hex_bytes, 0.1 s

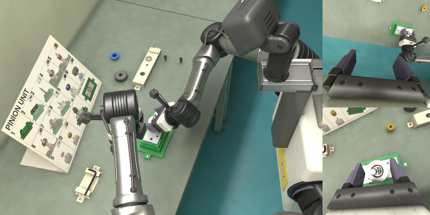R -100 1178 741, -64 70 33, 46 0 89, 65. L -143 886 500, -4 100 8, 34 -6 94, 94. Base. Camera 1285, -5 83 56, 100 6 0

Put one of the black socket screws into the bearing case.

8B280A73B7F4790809505800800800800800800000800800800
